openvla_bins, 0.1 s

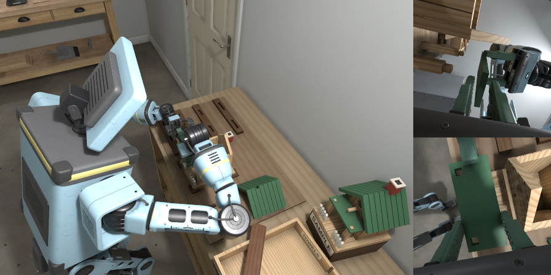R -63 78 1157, -14 41 90, 91 -31 28, 57. L -100 19 1226, 42 66 -62, -1 -69 -73, 24. Base. Camera 1923, 0 -68 -73

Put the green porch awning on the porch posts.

128 128 128 128 128 128 108 129 130 125 128 128 128 56 128 128 128
